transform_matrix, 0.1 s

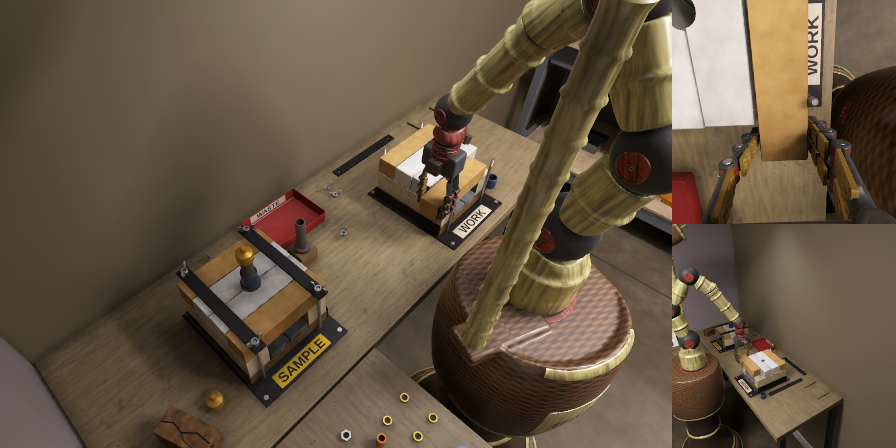R 349 50 134, 0 0 -100, -92 -40 0, 63. Base. Camera -327 612 981, 62 -26 -74, -39 -92 0
matrix: 0.396 -0.918 -0.002 0.349 -0.918 -0.396 -0.003 0.050 0.002 0.003 -1.000 0.134; gripper: 0.063
base: 0.000 0.000 0.000

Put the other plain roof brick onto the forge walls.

matrix: 0.396 -0.918 -0.002 0.338 -0.918 -0.396 -0.002 0.075 0.001 0.003 -1.000 0.142
